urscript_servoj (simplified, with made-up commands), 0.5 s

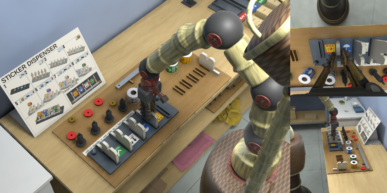R joints -1 8 34 106 1 32 6, 501 11 92, 0 1 -100, 10 99 1, 24. Torso joints 246. Base. Camera -102 821 1492, 38 -49 -79, -80 -60 -1
servoj([-0.0155, 0.1330, 0.5968, 1.8475, 0.0175, 0.5592, 0.1017])
rq_move(208)
set_torso([0.246])
set_base([0.000, 0.000, 0.0000])

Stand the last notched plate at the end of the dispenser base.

servoj([-0.0099, 0.0998, 0.5741, 1.8576, 0.0162, 0.6058, 0.1106])
